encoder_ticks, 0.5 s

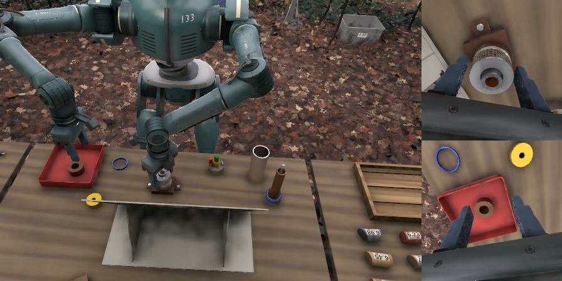R joints 108 50 -114 106 -82 77 -33, 450 -233 928, 1 1 -100, 100 -8 0, 55. L joints 93 9 -116 86 -84 65 131, 449 4 817, -1 0 -100, -84 55 1, 63. Torso joints 367. Base. Camera 1048 154 1633, -69 0 -73, -4 100 4
3271,2621,755,3254,1118,2921,1673,55,3110,2153,725,3024,1093,2785,3538,63,367,0,0,2048

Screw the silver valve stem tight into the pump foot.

3271,2621,755,3254,1118,2921,1673,55,3153,2174,751,3054,1122,2820,3536,55,367,0,0,2048
